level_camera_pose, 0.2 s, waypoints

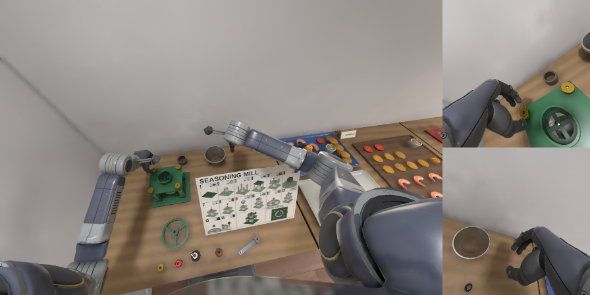R 56 538 431, 0 100 0, 20 0 98, 32, tips 15 23 124, 24 70 125, 6 70 126, -10 40 66, -21 39 59. L -327 597 352, 0 100 0, 19 0 -98, 32, tips 15 -23 125, 23 -70 126, 6 -71 125, -10 -40 66, -21 -39 60. Base. Camera 761, 0 79 62, 100 0 0
R514635358500600500520500598032t500500500i500500500m500500500r500500500l500500500 L418649338500600500519500402032t500500500i500500500m500500500r500500500l500500500 B500500500

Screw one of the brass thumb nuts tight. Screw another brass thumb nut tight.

R514635358500600500520500598031t499500500 L418652338r500499499 B499501500
